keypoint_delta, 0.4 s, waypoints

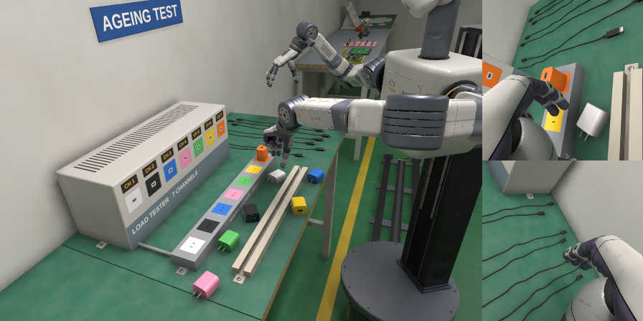R 154 397 1382, 0 100 0, -99 0 -16, 96, tips 15 -12 123, 21 106 124, 4 106 125, -13 107 122, -28 104 102. L 87 497 897, -14 99 -1, 19 1 -98, 60, tips 14 -10 124, 24 -85 125, 6 -85 125, -10 -40 66, -21 -39 60. Base. Camera 608, -3 49 87, 100 7 0

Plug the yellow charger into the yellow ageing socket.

R500500499500501501500501501 L558532376459493504487495498t500500500i500500500m500500500r500500500l500500499 B500500500
